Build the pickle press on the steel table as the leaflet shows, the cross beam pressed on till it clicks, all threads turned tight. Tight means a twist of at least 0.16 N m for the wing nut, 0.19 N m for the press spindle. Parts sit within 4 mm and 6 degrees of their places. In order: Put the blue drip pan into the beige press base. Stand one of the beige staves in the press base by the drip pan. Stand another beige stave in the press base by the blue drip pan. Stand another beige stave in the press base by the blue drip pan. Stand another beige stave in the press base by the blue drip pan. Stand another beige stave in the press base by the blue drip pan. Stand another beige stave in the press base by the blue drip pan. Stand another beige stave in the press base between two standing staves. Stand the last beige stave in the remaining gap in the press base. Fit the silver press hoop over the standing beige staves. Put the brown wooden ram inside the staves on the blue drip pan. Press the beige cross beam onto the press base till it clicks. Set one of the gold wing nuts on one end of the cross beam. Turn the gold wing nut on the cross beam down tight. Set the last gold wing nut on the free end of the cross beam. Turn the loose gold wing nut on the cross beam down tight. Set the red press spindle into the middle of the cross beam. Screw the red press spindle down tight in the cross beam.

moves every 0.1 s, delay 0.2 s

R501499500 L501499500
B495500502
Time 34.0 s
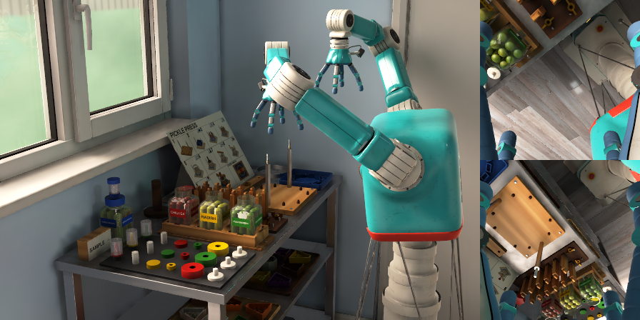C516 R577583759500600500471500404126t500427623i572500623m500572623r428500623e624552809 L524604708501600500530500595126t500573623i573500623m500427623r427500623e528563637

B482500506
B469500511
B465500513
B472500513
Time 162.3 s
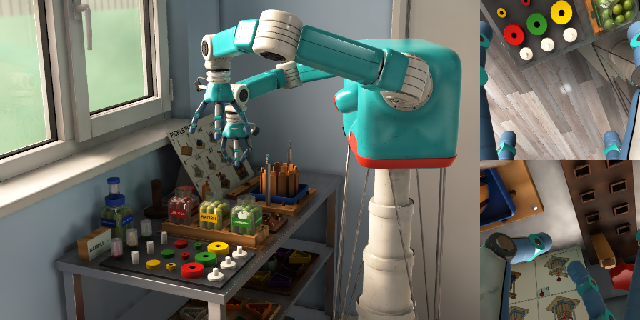C516 R487640742501600500400501506023t500482623i591500613m500518623r406500610e538578792 L483594654501600500505500600126t500573623i573500623m500427623r427500623e517528591

R460515500500521501500
R469513503500515501500
R481510504501509501500
R491507503501505501500
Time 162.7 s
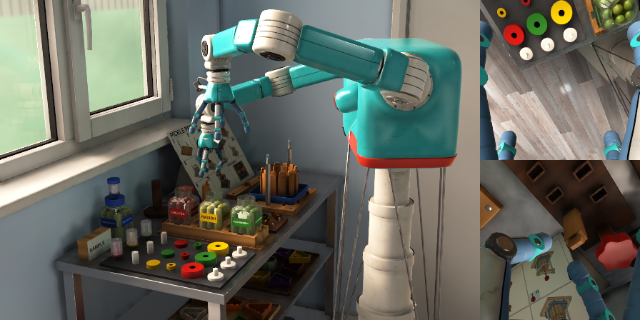C516 R469647741500600499407501537023t500482623i591500613m500518623r406500610e530582778 L483594654501600500505500600126t500573623i573500623m500427623r427500623e517528591

hold
hold
hold
R501506500499499500500
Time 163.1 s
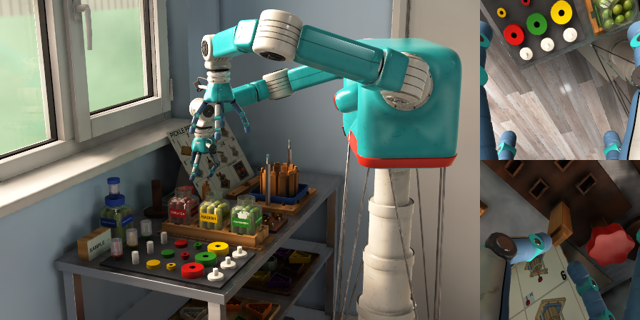C516 R466649742500600500409500541023t500482623i591500613m500518623r406500610e529582775 L483594654501600500505500600126t500573623i573500623m500427623r427500623e517528591

R501513501
R502518501
R501518500499500500500
R501515500
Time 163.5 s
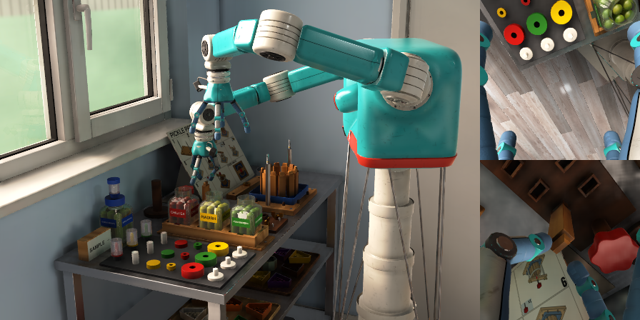C516 R466655742500600499409500541023t500482623i591500613m500518623r406500610e530585774 L483594654501600500505500600126t500573623i573500623m500427623r427500623e517528591

R501510500
R501504500500499500500
hold
R501498500
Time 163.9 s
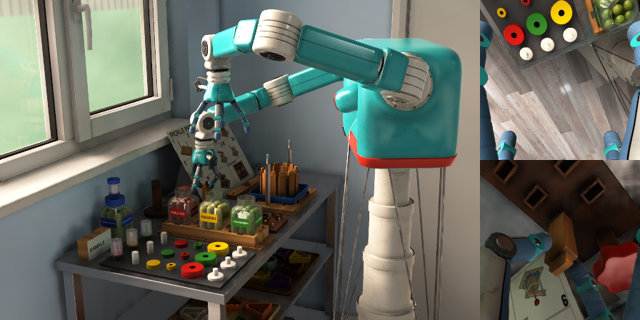C516 R466660742500600498408501540023t500482623i591500613m500518623r406500610e530588772 L483594654501600500505500600126t500573623i573500623m500427623r427500623e517528591

Rt500504500i505500495m500496500r498500498
Rt500505500m500495500
Rt500505500m500495500
Rt500508496i504500497m500488494r499500499
Rt500501500i504500496m500499500r498500498
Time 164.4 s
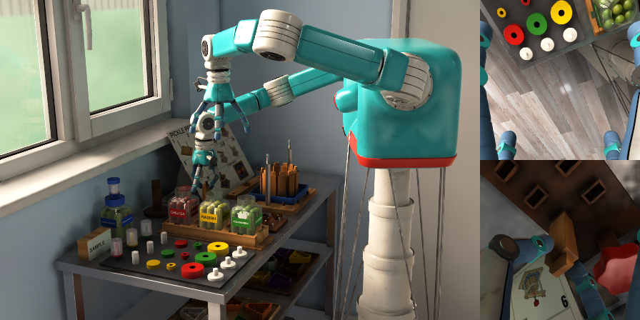C516 R466660742500600498408501540016t500485623i592500612m500515623r406500611e530588772 L483594654501600500505500600126t500573623i573500623m500427623r427500623e517528591

Rt500505497i503500497m500492496r498500499
Rt500511494i498500501m500485492r501500501
Rt500513493i495500504m500481489r504500503
Ri495500504m500483490r505500504
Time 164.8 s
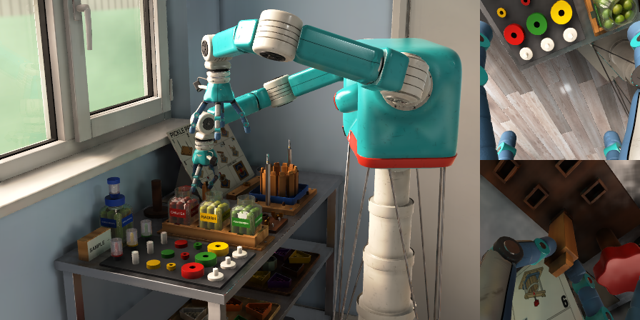C516 R466660742500600498408501540012t500487623i595500610m500513623r406500611e530588772 L483594654501600500505500600126t500573623i573500623m500427623r427500623e517528591

Rt500511494i495500504r505500504
R500492500i494500504m500484491r505500504
R500485500i494500504r505500504
R501481500i494500504m500485491r503500502
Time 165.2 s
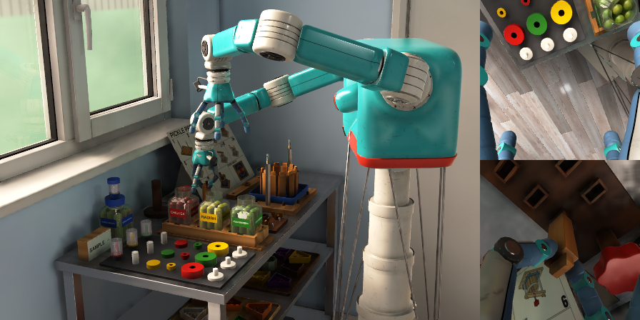C516 R466660742500600498408501540010t500488622i589500614m500512622r411500615e530587773 L483594654501600500505500600126t500573623i573500623m500427623r427500623e517528591

R503482502t500510495i494500503r502500501
R514487513i494500503e509492524
R528493524i494500503m500485492r502500501
R539497535i495500502r504500502
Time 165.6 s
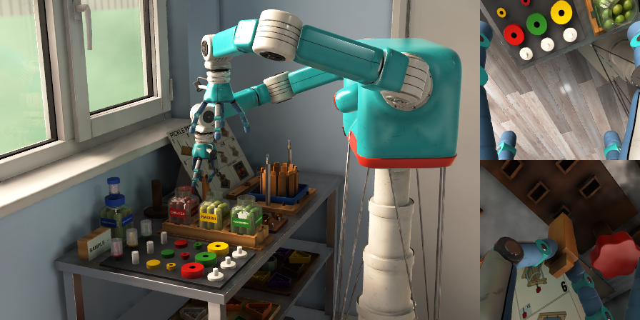C516 R467653743500600498408501540011t500488622i581500619m500512622r416500618e531584779 L483594654501600500505500600126t500573623i573500623m500427623r427500623e517528591

R544496539
R546496540i498500501m500486493r504500502
R545496540501500500500t500509495m500487493r504500502
R545496541r504500502
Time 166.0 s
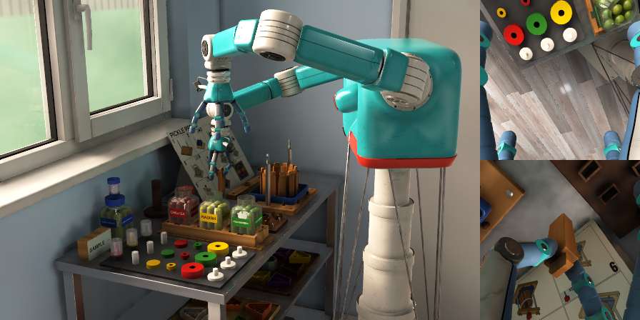C516 R484652759500600499408500540011t500488622i576500621m500512622r419500619e547582799 L483594654501600500505500600126t500573623i573500623m500427623r427500623e517528591

R545495540t500508496e541479533
R539496531m500488494r502500501
R533497521r502500501
R524498508m500489494
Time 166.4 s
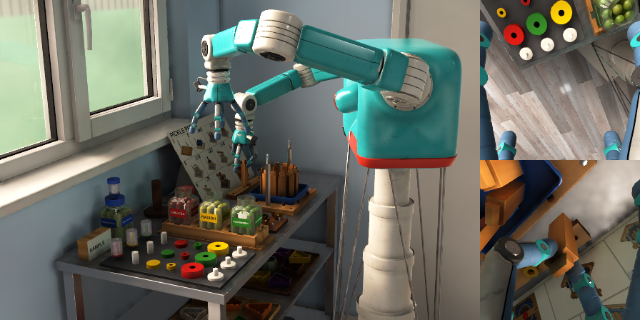C516 R503650776500600500408500540011t500488622i575500622m500512623r423500621e564574814 L483594654501600500505500600126t500573623i573500623m500427623r427500623e517529591

R516499498t500507496
R508499496
hold
hold
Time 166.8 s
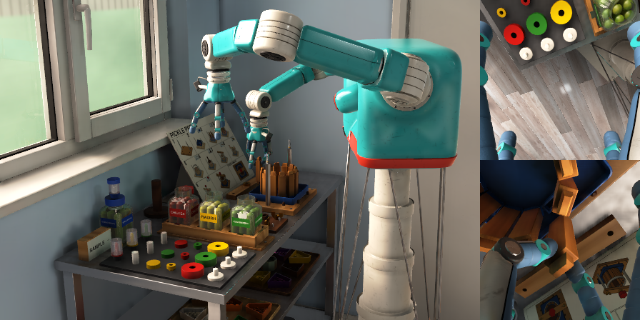C516 R512650779500600500408500540011t500488623i575500622m500512623r424500622e570571816 L483594654501600500505500600126t500573623i573500623m500427623r427500623e517528591

Rt500509495m500487493
hold
Rt500510495m500486493
Rm500486492
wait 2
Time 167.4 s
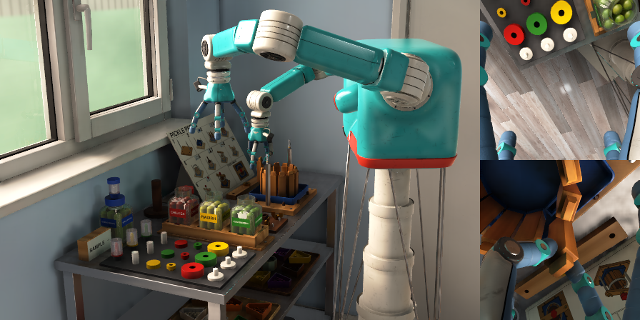C516 R513650779500600500408500540011t500488622i575500622m500512622r424500622e569571816 L483594654501600500505500600126t500573623i573500623m500427623r427500623e517528591

R507502497t500509495m500487493
R512506494499499501500
R509508496
R504509499
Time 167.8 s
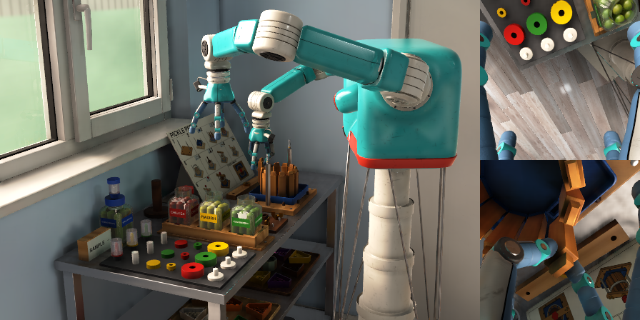C516 R515652777499600499408500539011t500488622i575500622m500512622r424500622e571571817 L483594654501600500505500600126t500573623i573500623m500427623r427500623e517528591

R501510500
R501511500
R501507500
hold
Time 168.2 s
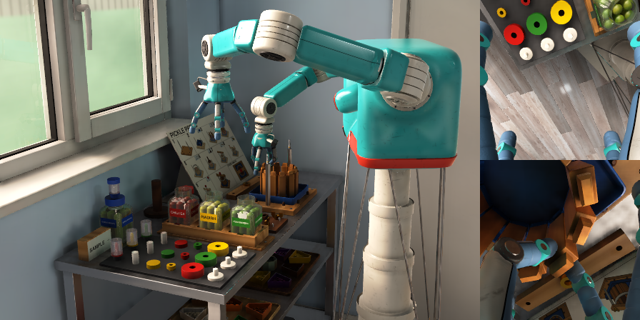C516 R516657777499600499408500539011t500488622i575500622m500512622r424500622e571574816 L483594654501600500505500600126t500573623i573500623m500427623r427500623e517528591

hold
Rt500507496m500490495
Rt500502499m500497499
Rt500499500m500501500
Rt500498500m500502500
Rt500497500m500503500
Rt500497500m500503500
Ri503500499r497500499
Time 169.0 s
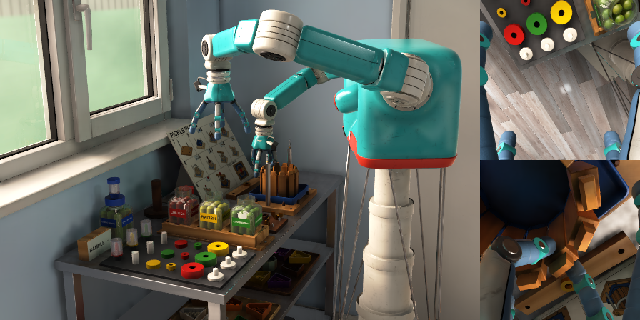C516 R516657777499600499408500539016t500485623i575500622m500515623r424500622e571575816 L483594654501600500505500600126t500573623i573500623m500427623r427500623e517528591

Rt500498500i510500495m500502500r489500494
R501498500i512500493m500502500r488500493
R501493500i511500493r490500494
R501486500t500499500i511500492r491500493
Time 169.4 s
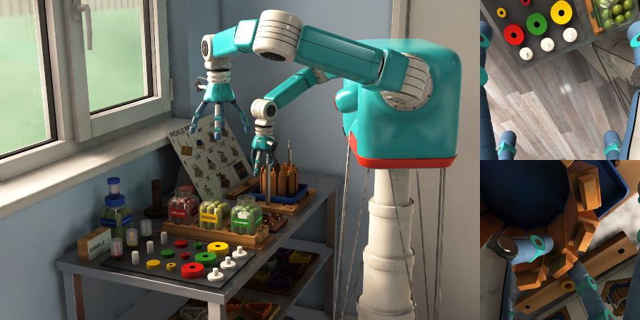C516 R516657777499600499408500539021t500482623i583500618m500517623r416500618e571575816 L483594654501600500505500600126t500573623i573500623m500427623r427500623e517528591

R500480500i508500494r493500494
R500478502i506500495r497500497
R502483508500498500500i504500497
R503490515500497500500
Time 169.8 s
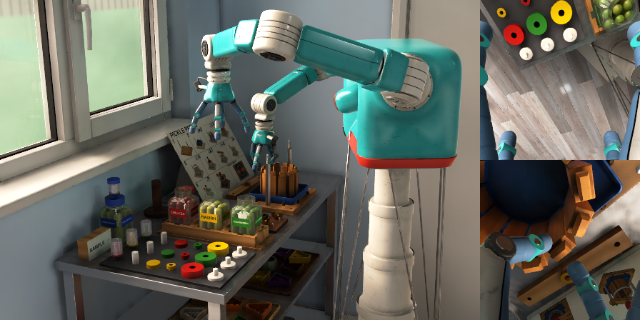C516 R516650777499600499408500539023t500482623i594500610m500518623r410500614e572570817 L483594654501600500505500600126t500573623i573500623m500427623r427500623e517528591

R503494516500497500500r496500497
R502495512
R502497505500499500500
R501498502r497500497
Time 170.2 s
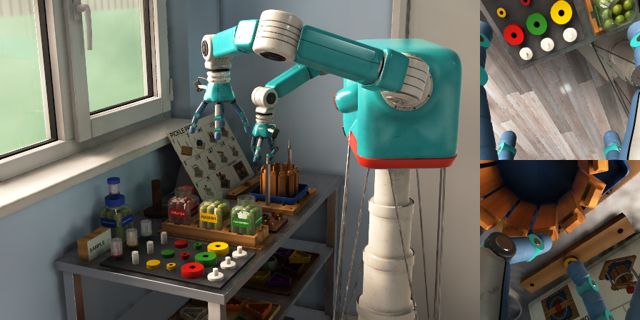C516 R517647783499600499407500536023t500482623i597500608m500518623r408500613e575567819 L483594654501600500505500600126t500573623i573500623m500427623r427500623e517528591

Rr497500497
Rr497500497
Rt500499501m500501501
Rt500486504i501500498m500514504r495500495
Rt500456503i504500495m500544503r492500492
Rt500432489i507500492m500570488r489500489
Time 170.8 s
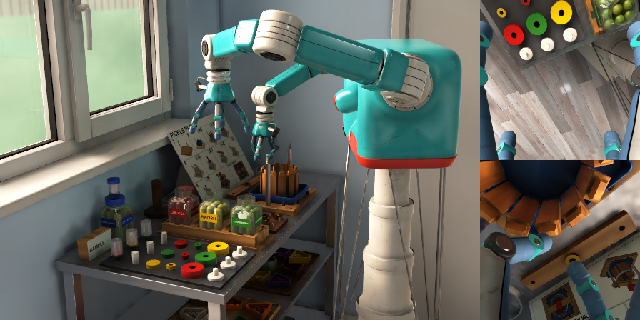C516 R517647784499600499406500535025t500480623i596500608m500519624r407500612e575566819 L483594654501600500505500600126t500573623i573500623m500427623r427500623e517528591

Rt500433473i509500490m500570472r489500488
Rt500457472m500547471
Rt500481482
hold
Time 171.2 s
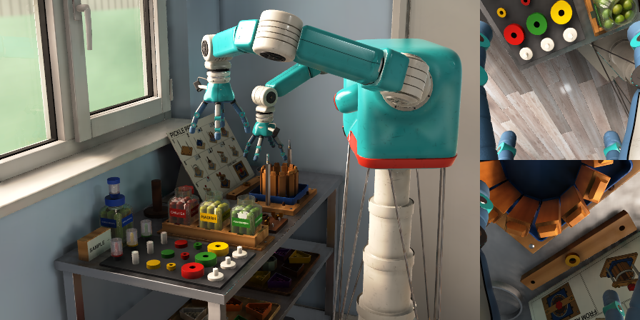C516 R517647784499600499406500535126t500407611i600500604m500592612r399500603e575566819 L483594654501600500505500600126t500573623i573500623m500427623r427500623e517528591

hold
R502489501t500498498i499500501m500500501r499500500
R504479505500499500500t500511509i491500508m500491508r508500507
R511476518500496500500t500513510i491500507m500489509r511500508
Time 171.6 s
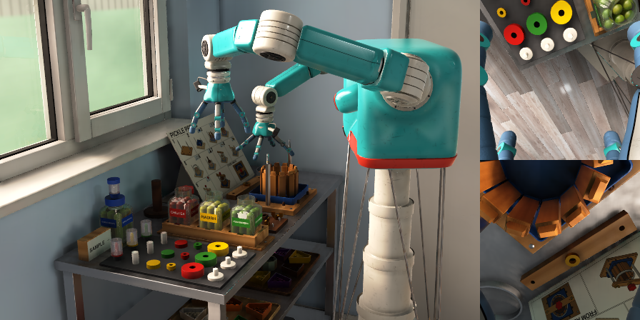C516 R517647784499600499406500535126t500400604i602500602m500602602r398500603e575565819 L483594654501600500505500600126t500573623i573500623m500427623r427500623e517528591

R519479531500494500500t500510507i494500504m500487509r513500509
R523491542500492500500t500504502i500500499m500488508r512500508
R523504549500491500500t500502501i502500497m500494504r505500504
R520515552500490500500t500504503i514500486m500495504r505500504
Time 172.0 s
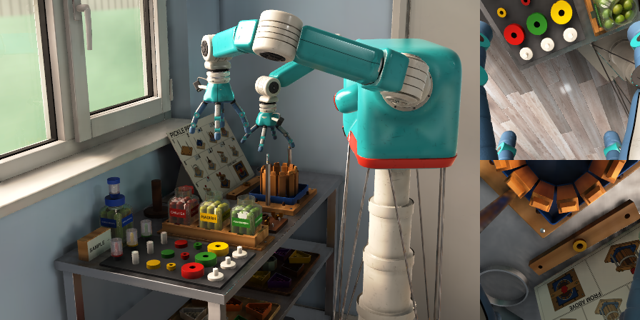C516 R522638793499600499404500529126t500411613i591500613m500590612r411500612e585554821 L483594654501600500505500600126t500573623i573500623m500427623r427500623e517528591

R516520552500490500500t500504503i511500490m500496502
R512522551501490499500t500515507i496500503m500479508r520500508
R509523551501490499500t500502502i501500499m500499501r501500501
R505525551500490500500t500499500i493500505
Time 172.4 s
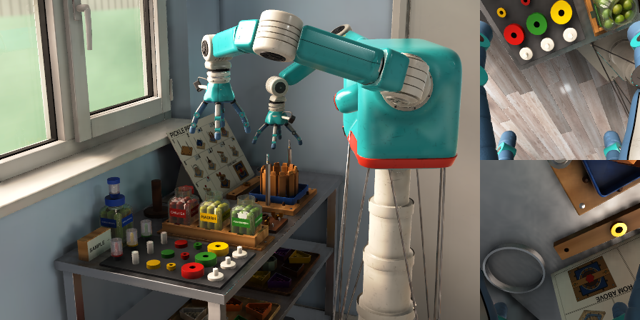C516 R530645816499600499401500515126t500416616i598500607m500582617r417500617e591552822 L483594654501600500505500600126t500573623i573500623m500427623r427500623e517528591

R500525551500491500500i494500503
R497525551501491500500i492500504r497500498e484531498
R494525549501491500500i492500505
R492525542501492500500
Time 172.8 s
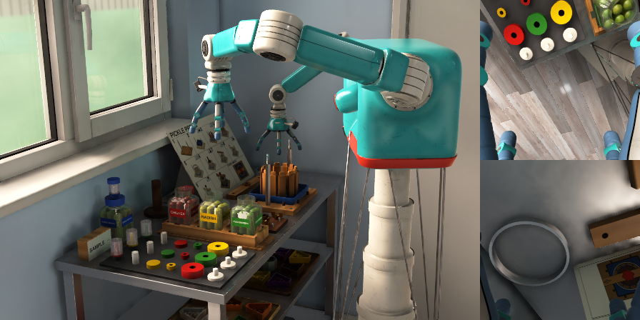C516 R531657839500600499400500501126t500418617i590500613m500582618r418500618e587563822 L483594654501600500505500600126t500573623i573500623m500427623r427500623e517528591

R494524532501494500500
R496518521501496500500
R498512511
R499505504
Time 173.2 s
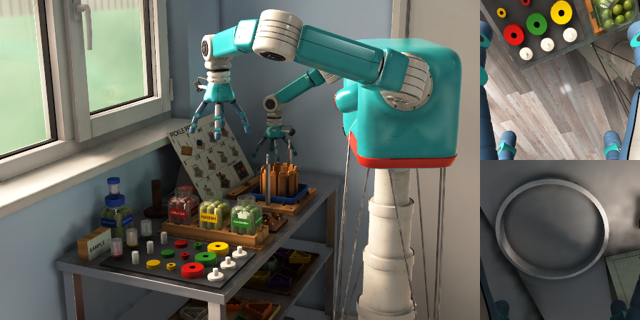C516 R528668855500600499400500490126t500418617i584500617m500583618r417500617e577579817 L483594654501600500505500600126t500573623i573500623m500427623r427500623e517528591

hold
hold
hold
hold
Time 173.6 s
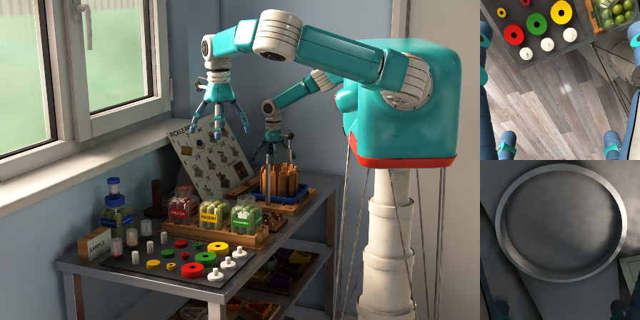C516 R527671857500600500401500490126t500418617i583500617m500583618r417500617e575581816 L483594654501600500505500600126t500573623i573500623m500427623r427500623e517528591

hold
R502499500
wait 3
R501498500 L501498500
Re502499503 Le501501501
R500498500e504500504 Le502504501
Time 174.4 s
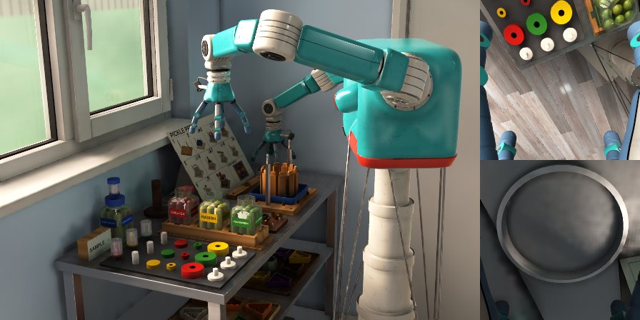C516 R527671857500600500401500490126t500418617i583500617m500583618r417500617e576581816 L483594654501600500505500600126t500573623i573500623m500427623r427500623e517528591

R500498500e506501505 L501498500e502508500
Re506502505 Le502509500
Re506503505 Le502510500
Re506503504 Le502509500
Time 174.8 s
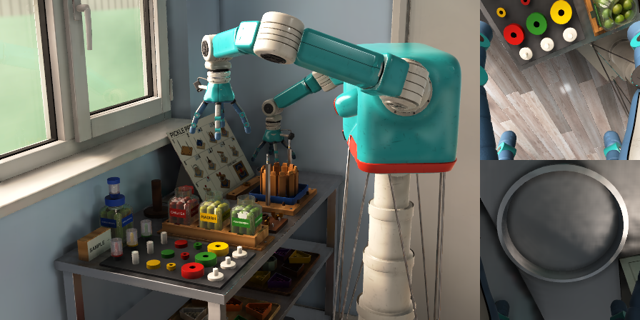C516 R527671857500600500401500490126t500418617i583500617m500583618r418500617e578582818 L483594654501600500505500600126t500573623i573500623m500427623r427500623e518531591

R500499500e504503503 Le501508500
Re503502502 L501499500e501506500
Le500504500
R501499500
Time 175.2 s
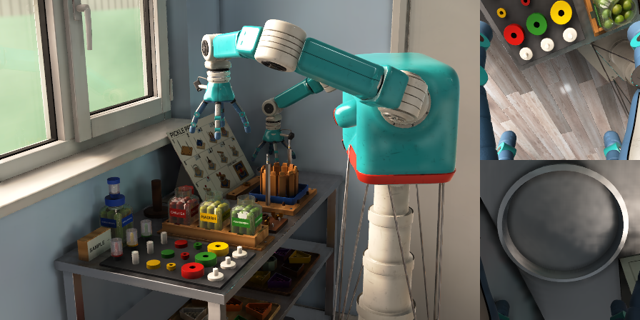C516 R527671857500600500401500490126t500418617i583500617m500583618r418500617e580583820 L483594654501600500506500600126t500573623i573500623m500427623r427500623e519535591

hold
hold
hold
R499507500
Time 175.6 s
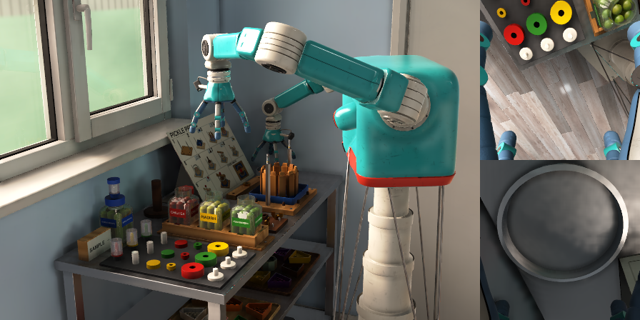C516 R528671857500600500401500490126t500418617i583500617m500583618r418500617e580583820 L483594654501600500505500600126t500573623i573500623m500427623r427500623e519535591

R498515499501499501500
R499518499
R500518500500500500500
R501516500
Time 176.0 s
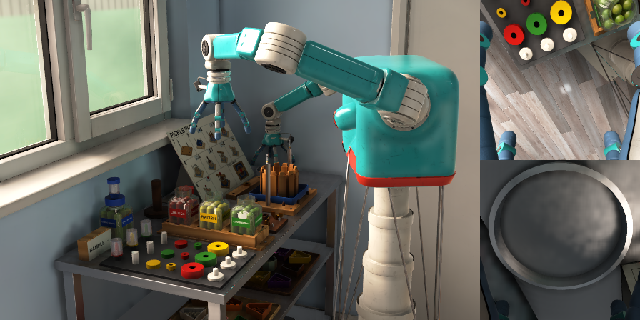C516 R527676857499600500401499489126t500418617i583500617m500583618r418500617e578587819 L483594654501600500505500600126t500573623i573500623m500427623r427500623e519535591

R501512500
R501506500
hold
hold
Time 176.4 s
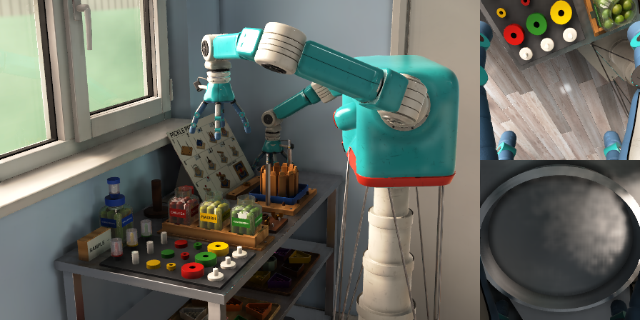C516 R527682857500600500401500489126t500418617i583500617m500583618r418500617e576592817 L483594654501600500505500600126t500573623i573500623m500427623r427500623e519535591

Rt500504502i494500503m500494503r504500502
Rt500512506i487500506m500486506r511500506
Rm500487505r511500506
Rt500508503i490500503m500490503r510500504
Rt500497498i494500502m500495502r499500499
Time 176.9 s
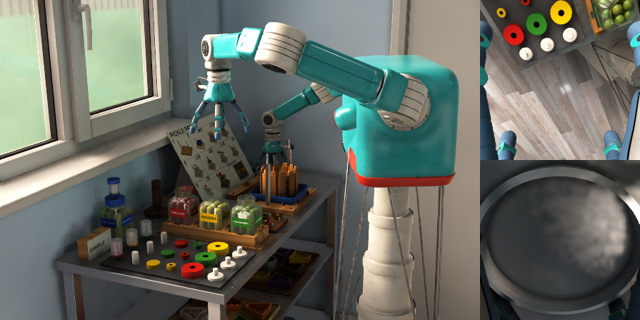C516 R527682857500600500401500489126t500425621i575500621m500575621r423500621e576592817 L483594654501600500505500600126t500573623i573500623m500427623r427500623e519535591

Rt500502501i484500505m500484505r508500503
Rt500511504i474500506m500473506r520500506
Rt500518505i468500505m500468505r529500507
Rt500518505i470500505m500470505
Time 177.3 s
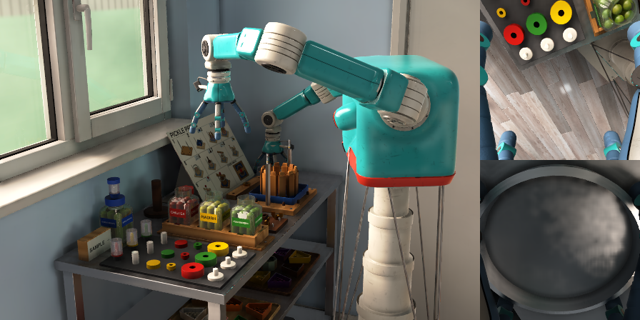C516 R527682857500600500401500489126t500424621i571500622m500571623r425500621e576592817 L483594654501600500505500600126t500573623i573500623m500427623r427500623e519535591

Ri470499505r528499507
Ri471499505r528499507
Ri471499505m499471505r528499507
Ri471498505m499471505r528498507
Ri471498505m499471504r528498506
Ri471498505m499471504r528498506e501505500
Ri471497505m498471504r528498506e504509499
Rt499518505i471497505m498472504r528497506e505510499
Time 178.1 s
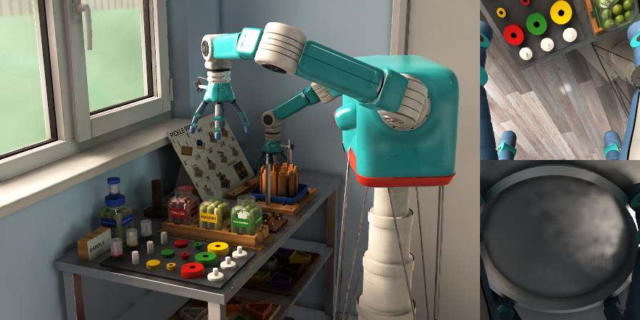C516 R527682857500600500401500489126t500425621i570500623m500570623r425500622e576593817 L483594654501600500505500600126t500573623i573500623m500427623r427500623e519535591

Rt499518505i471497505m498472504r528497506e504510499
Rt499518505i471497505m498472504r528497506e504511498
R500500500t499518505i471496504m498472504r528496506e504512497
Rt499519505i471496504m497472504r528496506e503511497
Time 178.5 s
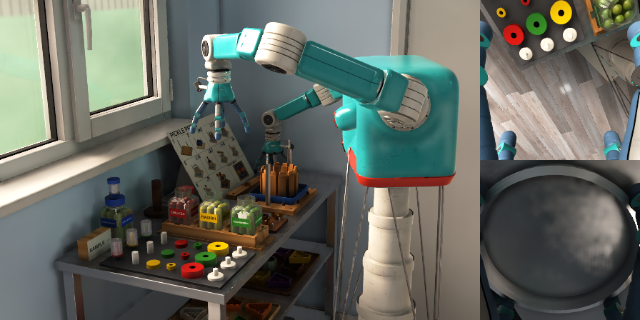C516 R527682857500600500401500489126t500425621i571500623m500570623r426500622e579597816 L483594654501600500505500600126t500573623i573500623m500427623r427500623e519535591

Rt499519505i471496504m497472504r528496506e503511496
Rt499519505i472495504m497472504r528495506
Rt499519505i472495504m497472504r529495506e501507497
R501500499t499519505i472495504m497472504r529495506
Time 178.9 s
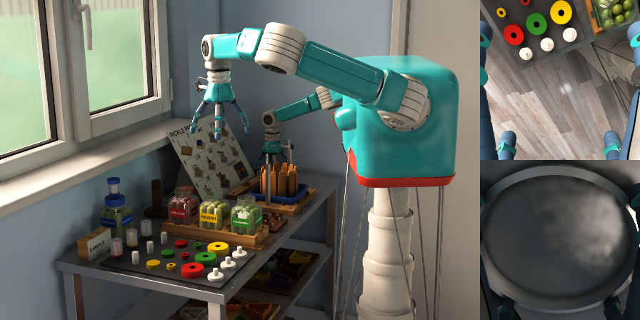C516 R527682857500600500401500489126t500425621i570500623m500570623r425500622e580600815 L483594654501600500505500600126t500573623i573500623m500427623r427500623e519535591

Rt499519505i472495504m497473504r529495506
Rt499519505i472495504m497473504r529495506
Rt499519505i472495505m497473504r529495506
R501499500t499519505i473494505m496473504r529494506
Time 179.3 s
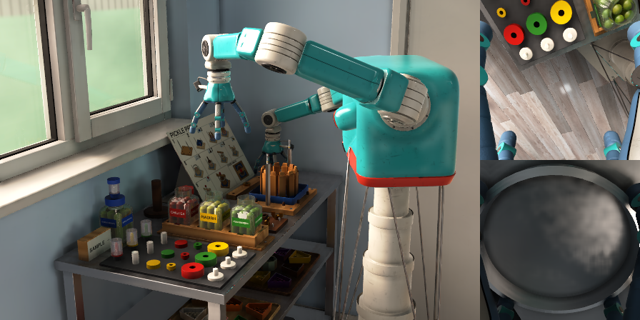C516 R527682857500600501401500489126t500425621i570500623m500570623r426500622e580602815 L483594654501600500505500600126t500573623i573500623m500427623r427500623e519535591

R501495500t499519505i473494504m496474504r529494506
R500487499t499519505i473494504m496474504r529494506
R497472497t499519505i473494505m496474504r529494506
R494460492t499520505i473494505m496474504r530494506 L501498499
R488453483t499520505i473494505m496475504r530494506
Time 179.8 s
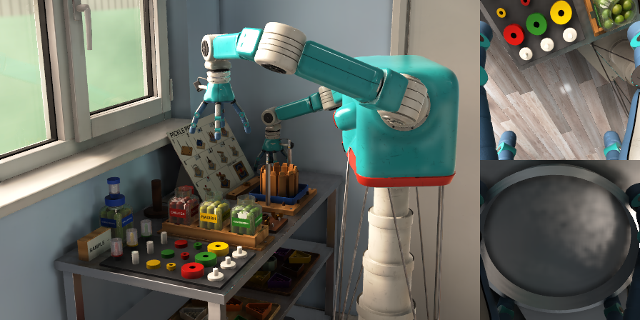C516 R526676856500600500401500489126t500425621i570500622m500570623r426500622e583598817 L483594654501600500505500600126t500573623i573500623m500427623r427500623e519535591

R482452473t499519505i473494505m496475505r530494506
R478458464t499519505i473493505m496475505r530493506
R477464456t499519505i474493505m496475505r530493506
R479471450t499520505i474493505m496475504r530493506
